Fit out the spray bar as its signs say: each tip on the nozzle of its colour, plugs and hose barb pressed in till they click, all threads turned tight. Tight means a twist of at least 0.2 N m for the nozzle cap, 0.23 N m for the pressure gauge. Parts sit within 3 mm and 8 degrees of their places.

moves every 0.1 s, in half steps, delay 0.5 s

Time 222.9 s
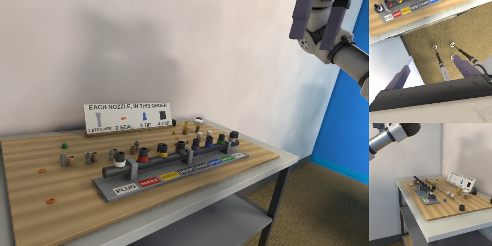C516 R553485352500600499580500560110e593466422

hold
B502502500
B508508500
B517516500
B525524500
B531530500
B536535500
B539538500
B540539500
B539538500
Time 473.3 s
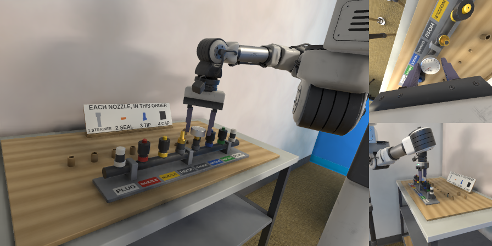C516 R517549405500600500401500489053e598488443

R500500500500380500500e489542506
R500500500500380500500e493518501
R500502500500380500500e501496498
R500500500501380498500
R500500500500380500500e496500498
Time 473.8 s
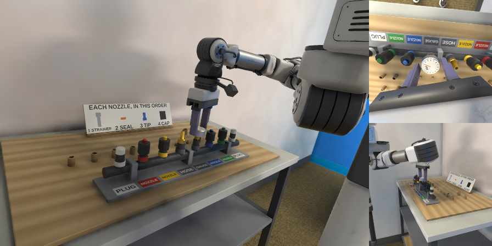C516 R517549405500600500467500406053e597500446

R500500500500380500500e503496499
R502500501500380500500
R500500500500378500500e501494498
R500500500501378498500
R500500500501380498500e499502502
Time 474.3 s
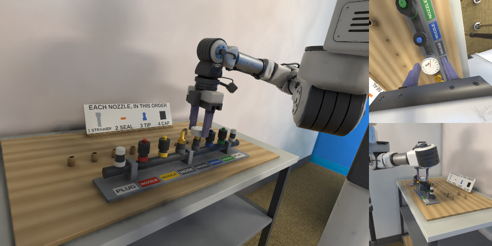C516 R516549405500600500571500429053e596503446

R498500499498380499500e500498500
R500500500500380500500
R500500500500380500500e500502500
R500502500501380498500e500490500
R502500501501380498500
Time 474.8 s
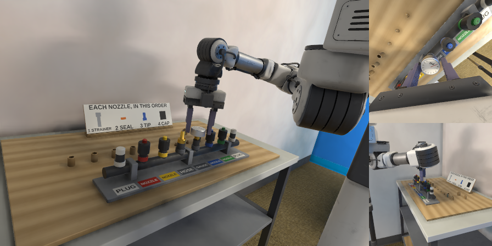C516 R517549405500600500594500533053e596503446

R500500500500388500485
R500500500500428500500
R500500500
hold
hold
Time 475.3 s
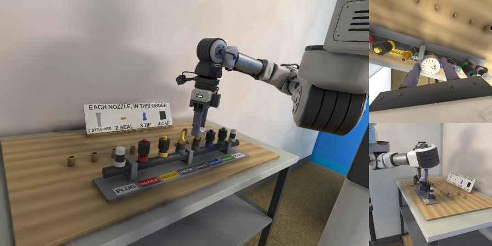C516 R517549405500600500512500599053e596503446

hold
R500500500500500500500
hold
hold
R500500500500550500500
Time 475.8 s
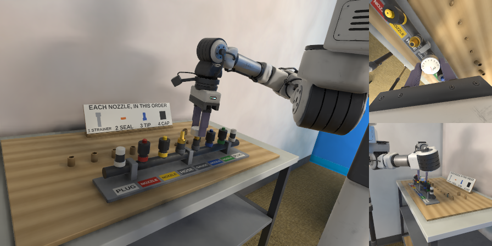C516 R517549405500600500469500595044e595506447

R500500500500600500500
R500500500500618500500
R500500500500620500500
R500500500500620500500
R500500500500620500500
R500500500502620501500e509450489
R500500500502622501500
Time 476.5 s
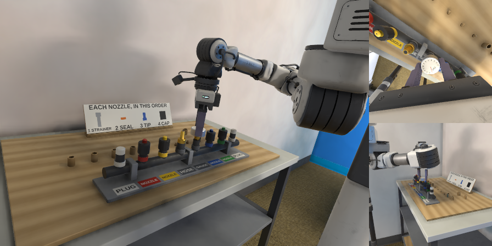C516 R517549405500600500526500597044e596501446

R500500500502622501500
R500500500502620501500
R500500500502620501500
R500500500502620501500e502474490
R500500500502620501500e500490496
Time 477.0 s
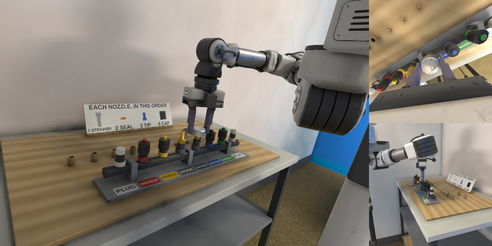C516 R517549405500600500598500518044e598489443

R500500500502620501500e499502502
R500500500502620501500e500498500
R500500500503622499500e498492499
R500500500503622499500e497498501
R500500500503620499500e497496501
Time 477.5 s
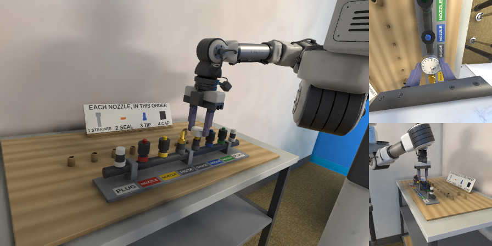C516 R517549405500600499559499419044e599481440

R501500498501620498500e496498500
R501500498501620498500e498492499
R501500498501620498500e497502503
R501500498501620498500e495500502
R501500498501622498500e495502502
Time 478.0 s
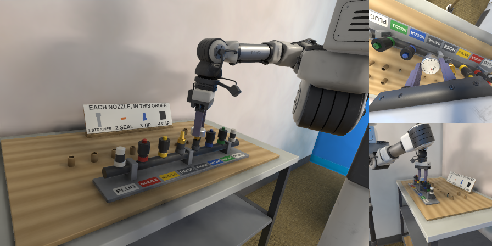C516 R517549405500600499463499407044e599481440

R501500498501622498500
R501500498500620500500e497464486
R501500498500612500510e498472488
R501500498500570500509
R501500498500526500500
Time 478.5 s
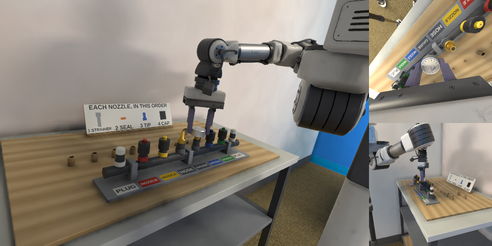C516 R517549405499600500400499504044e599482441

hold
hold
hold
hold
hold
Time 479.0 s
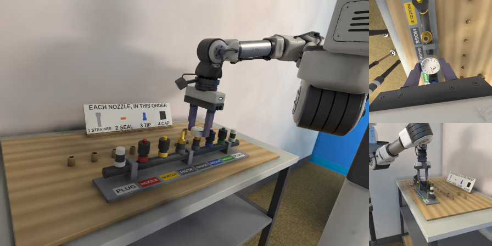C516 R517549405500600500431500572054e599476438

R499500502500450500500e497528512
R499500502500400500500
R500500500498382499500
R500500500501380498500
R500500500500380500500e494550515
R500500500500380500500
R500500500500380500500
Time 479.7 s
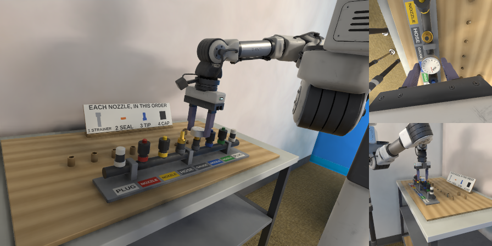C516 R517549405500600500415500553053e599481440

R500500500500380500500
R500500500500380500500
R500500500500378500500e490546509
R500502500500378500500
R500502500500380500500
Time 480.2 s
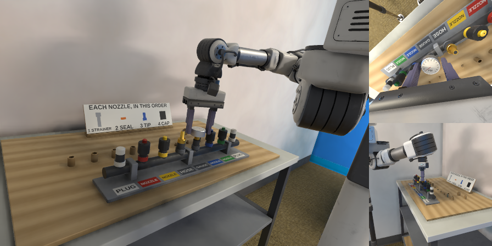C516 R517549405500600500415500447053e598493444

R500500500500380500500e498498499
R500500500500380500500
R500500500500380500500e501492498
R500500500500380500500e501490498
R500498500500380500500
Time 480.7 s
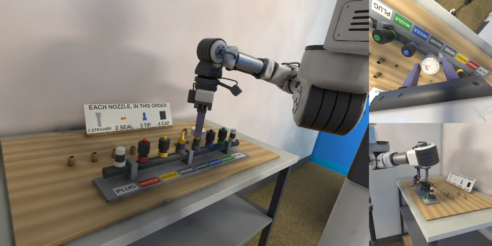C516 R517550405500600500511500401053e596504446

R500500500500380500500e500500500
R499502502500380500500e501492498
R500500500501378498500
R501500498500378500500e498500499
R500500500500380500500e501492498
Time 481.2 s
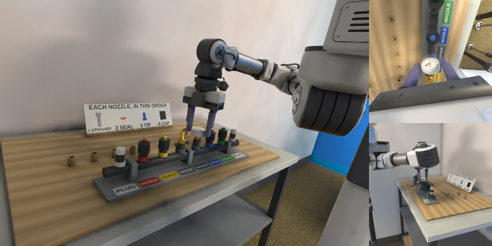C516 R517549405500600500594500467053e596503446

R502498501500380500500
R500500500500380500500e500506500
R499502502500380500500e501492498
R500500500501388498485
R500498500500430500500
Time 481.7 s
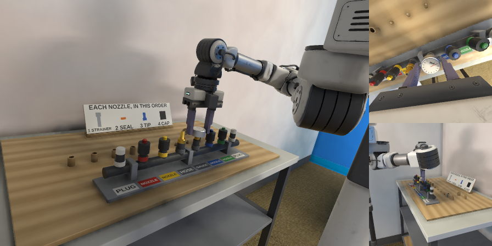C516 R517550405500600500571500571053e596502446

R500500500500474500500
hold
hold
hold
R500500500500550500500
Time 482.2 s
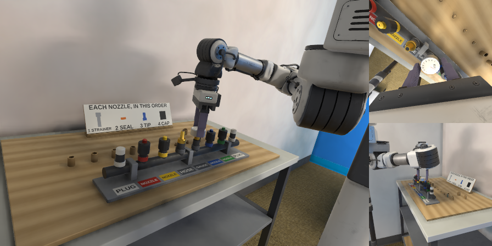C516 R517550405500600500474500596052e596505446

R500500500500600500500
R500500500500618500500
R500500500500620500500
R500502500500620500500
R500502500500620500500
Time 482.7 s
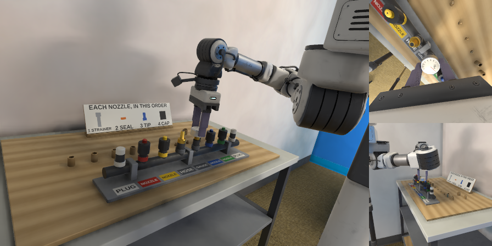C516 R517550405500600500483500598044e596504446

R500502500500620500500
R500502500500622500500
R500502500502622501500
R500502500502620501500
R500502500500620500500
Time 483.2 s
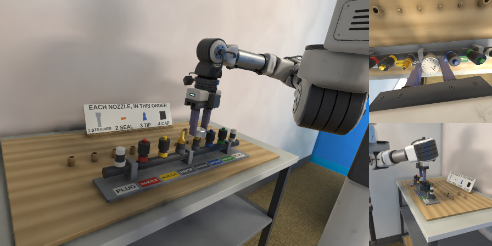C516 R517550405500600500580500559044e598493444

R500502500502620501500e500482494
R500502500502620501500
R500502500500620500500e500502500
R500502500500622500500e500500500
R500502500502622501500e498508504
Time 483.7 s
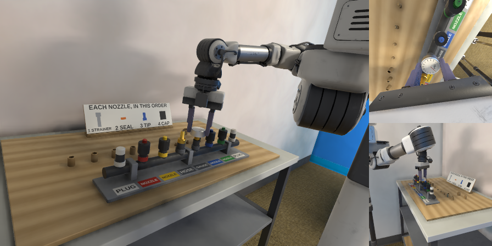C516 R517550405500600499588500453044e599482441

R500502500502620501500e498498499
R500502500500620500500e501508503
R500502500500620500500e498498499
R500502500500620500500e498498499
R501502498500620500500e498498499
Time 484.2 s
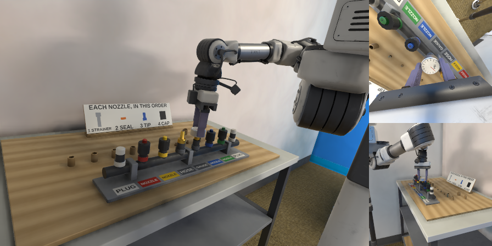C516 R517550405500600500496500400044e599481440

R501502498501622498500e497506503
R501502498500622500500e496504500
R501502498500620500500
R500502500500620500500e498486495
R500502500500612500510e498498499
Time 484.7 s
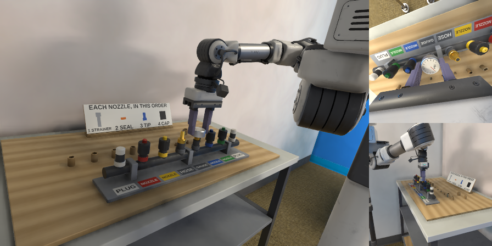C516 R517550405500600500408500460044e599481440

R500502500500570500509
R501500498501526498500
hold
R501500498500500500500
R500500500
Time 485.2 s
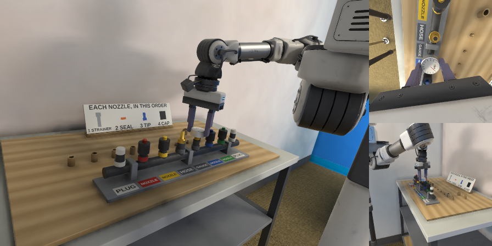C516 R517550405500600500423500564044e599479440

hold
hold
R500500500500450500500
R500500500500400500500e498546516
R499500502500380500500
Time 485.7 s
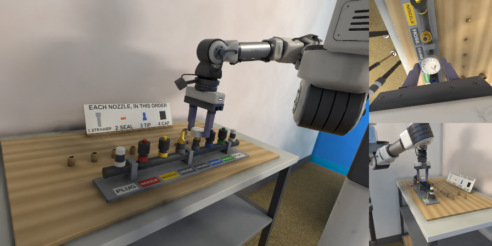C516 R517550405500600500431500572053e599478439

R499500502501380498500
R500500500501380498500
R500500500500380500500e495548513
R500500500500380500500
R500502500500378500500
R500500500500378500500
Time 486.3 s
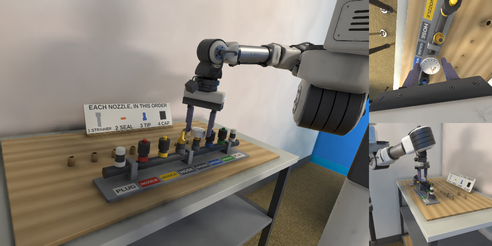C516 R517550405500600500401500511053e599487443

R500500500500380500500
R500500500500380500500e491538505
R500500500500380500500e495520502
R500500500500380500500e498500499
R500500500501380498500
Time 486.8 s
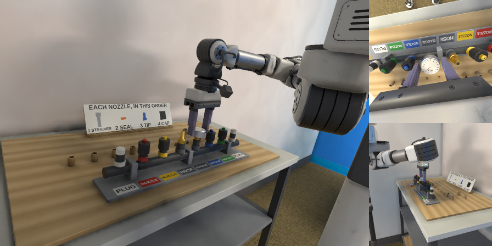C516 R517550405500600500447500415053e597499445

R500500500501380498500e499498502
R500500500500380500500e501494498
R500500500500380500500
R500500500500378500500e501496498
R500500500500378500500e503488497
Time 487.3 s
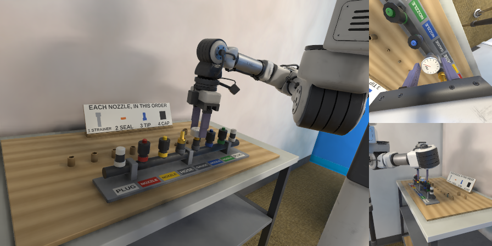C516 R517550405500600500553500415053e596504446

R502500501500380500500
R500500500498380499500e501494498
R500500500501380498500
R500500500501380498500e497506503
R500500500500380500500e501494498
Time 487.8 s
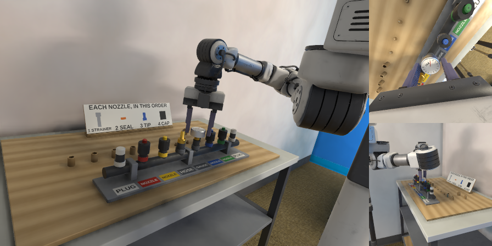C516 R517550405500600500599500511053e596503446

R499500502500380500500
R500500500500388500486
R500500500500428500500
R500500500
hold
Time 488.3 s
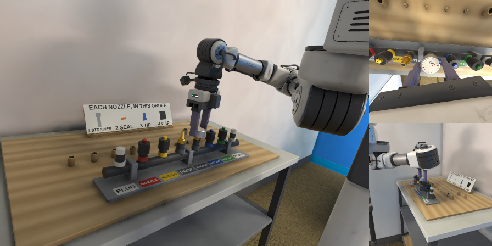C516 R517550405500600500533500594053e596503446

hold
hold
R500500500500546500495
R500500500500592500500e504466495
R500500500500610500500
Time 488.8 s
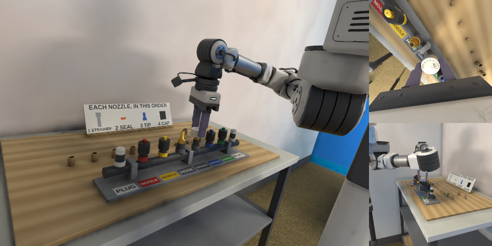C516 R517550405500600500469500595044e595507446

R500500500500610500500
R500502500500612500500
R500502500500612500500
R500502500500612500500
R500502500500612500500
R500502500500612500500
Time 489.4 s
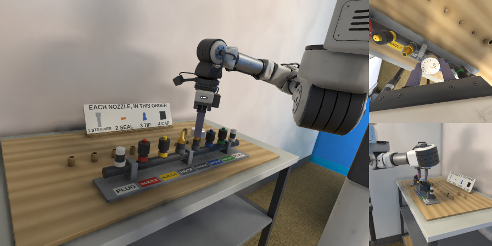C516 R517550405500600500532500595044e597499445

R500502500500610500500
R500502500500610500500
R500502500500612500500
R500502500500612500500e502474490
R500502500500612500500e502490496
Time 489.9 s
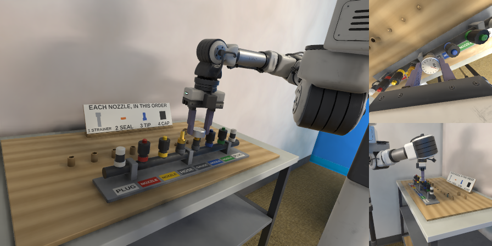C516 R517550405500600500598500520044e598489443

R500502500500612500500e501494498
R500502500502612501500e499504502
R500502500502612501500
R500502500502612501500e499504502
R500502500502612501500e499502502
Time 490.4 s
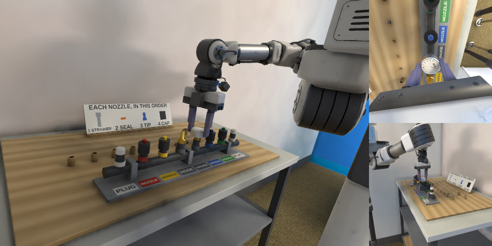C516 R517550405500600500567500426044e599481440

R500502500502604501500e498496499
R500502500502564501500
R500502500502524501500
hold
hold
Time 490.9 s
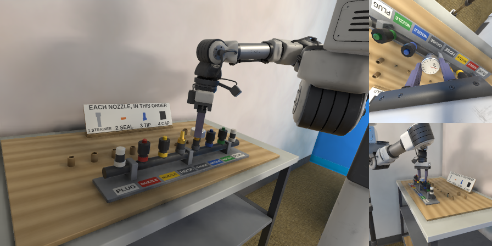C516 R517550405500600499470500405044e599481440

R500502500502548501500e498516506
R500502500502596501500e498508504
R500502500502616501500e498498499
R500502500500612500500e496500498
R500502500500574500500
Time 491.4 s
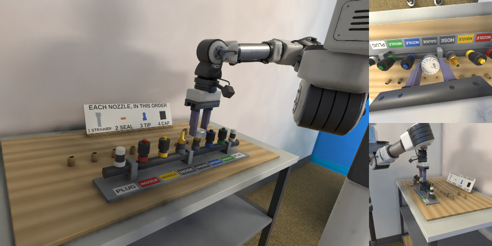C516 R517550405500600500435500424044e599480440

R500500500500532500500e500500500
R500500500502512501494
hold
hold
hold
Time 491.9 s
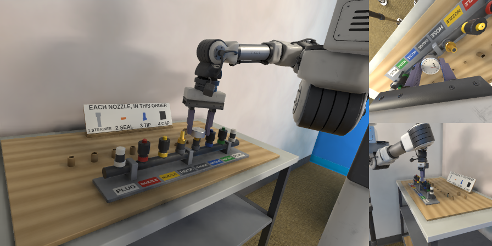C516 R517550405500600500401500487045e599481441

hold
hold
R500500500500506500510
hold
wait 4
R500494500
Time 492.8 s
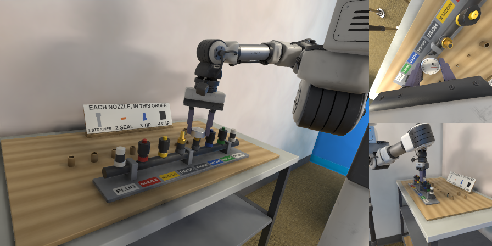C516 R517550405500600500400500499044e599482441

R500482500
R498462504500502500500
R495442507500504500500
R488428513500506500500e496496500
R483422519500508500500e484512508
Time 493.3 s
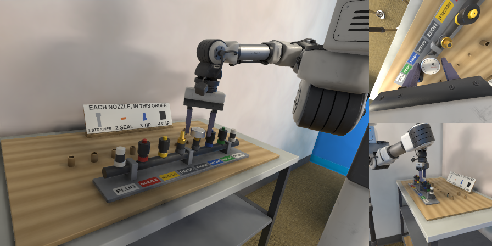C516 R517550405500600500400500501054e599481440

R483432521498508499500e485500505
R485454520500506500500e487490499
R488476513
hold
R499500502
